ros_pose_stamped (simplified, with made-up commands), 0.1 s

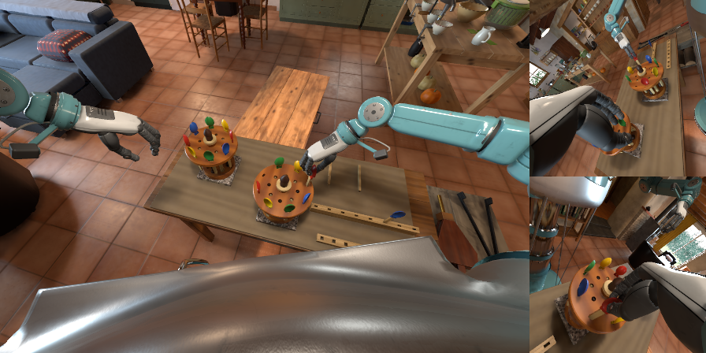R 383 -200 298, -2 4 -100, -2 100 4, 6, tips 15 37 125, 21 58 125, 4 58 125. L 408 249 425, 0 0 -100, -39 92 0, 28, tips 15 -25 125, 22 -68 126, 4 -68 125. Base. Camera 87 -9 781, 52 -7 -85, -13 -99 0
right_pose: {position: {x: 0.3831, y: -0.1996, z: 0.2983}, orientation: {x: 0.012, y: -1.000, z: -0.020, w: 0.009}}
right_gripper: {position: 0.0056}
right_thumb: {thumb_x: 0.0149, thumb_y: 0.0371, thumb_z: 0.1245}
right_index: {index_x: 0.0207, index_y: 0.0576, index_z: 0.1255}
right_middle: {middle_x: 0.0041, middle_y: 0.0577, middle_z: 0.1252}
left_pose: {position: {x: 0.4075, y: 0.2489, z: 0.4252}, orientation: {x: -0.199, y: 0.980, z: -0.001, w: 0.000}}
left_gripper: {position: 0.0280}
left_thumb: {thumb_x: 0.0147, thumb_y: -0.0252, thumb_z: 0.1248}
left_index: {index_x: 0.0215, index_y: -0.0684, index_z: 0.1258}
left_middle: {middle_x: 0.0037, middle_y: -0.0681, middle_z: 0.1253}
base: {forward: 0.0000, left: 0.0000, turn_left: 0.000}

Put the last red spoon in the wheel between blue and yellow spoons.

right_pose: {position: {x: 0.3836, y: -0.2000, z: 0.2656}, orientation: {x: 0.013, y: -1.000, z: -0.020, w: 0.010}}
right_gripper: {position: 0.0000}
right_thumb: {thumb_x: 0.0160, thumb_y: 0.0508, thumb_z: 0.1200}
right_index: {index_x: 0.0200, index_y: 0.0489, index_z: 0.1225}
right_middle: {middle_x: 0.0043, middle_y: 0.0530, middle_z: 0.1233}
left_pose: {position: {x: 0.4075, y: 0.2490, z: 0.4252}, orientation: {x: -0.199, y: 0.980, z: -0.001, w: 0.000}}
left_gripper: {position: 0.0281}
left_thumb: {thumb_x: 0.0149, thumb_y: -0.0245, thumb_z: 0.1248}
left_index: {index_x: 0.0215, index_y: -0.0676, index_z: 0.1258}
left_middle: {middle_x: 0.0037, middle_y: -0.0685, middle_z: 0.1253}
